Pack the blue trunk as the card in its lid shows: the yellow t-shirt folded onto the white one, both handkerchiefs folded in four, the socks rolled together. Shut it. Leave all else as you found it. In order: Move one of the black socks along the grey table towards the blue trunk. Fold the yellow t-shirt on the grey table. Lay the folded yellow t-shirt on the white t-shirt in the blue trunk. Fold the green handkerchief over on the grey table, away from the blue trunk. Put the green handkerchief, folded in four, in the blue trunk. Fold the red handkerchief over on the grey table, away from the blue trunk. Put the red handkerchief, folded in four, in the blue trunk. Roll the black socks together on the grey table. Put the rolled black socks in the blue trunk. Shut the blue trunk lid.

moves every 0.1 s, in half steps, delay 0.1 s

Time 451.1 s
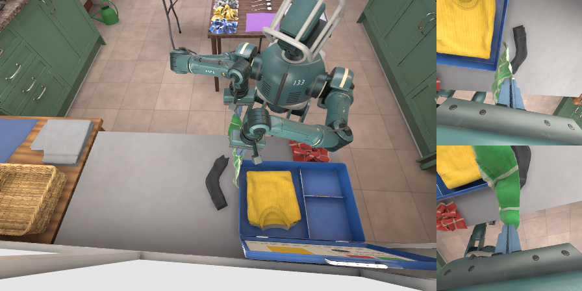C563 R515667373500600496400500507001e458636419 L513669327480598502402480507003e592646332

R485448491e519460512 L480446464499498507500
R489468494503500500500e511476509 L486466476498498506500
L495488491
R500500500
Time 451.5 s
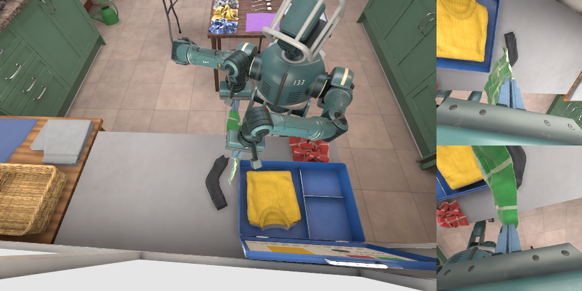C563 R512657371500600499400500507001e461628421 L509659320476597502403476506003e587640338

hold
hold
hold
hold
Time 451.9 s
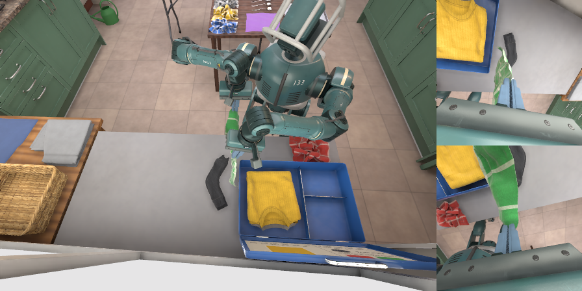C563 R512657371500600500400500507001e461628421 L509659320476597501403476506003e587640337

hold
hold
hold
hold
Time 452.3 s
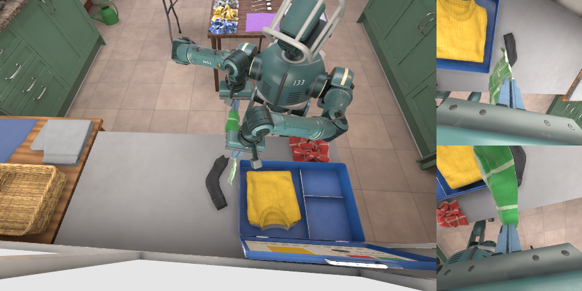C563 R512657371500600500400500507001e461628421 L509659320476597501403476506003e587640337

hold
hold
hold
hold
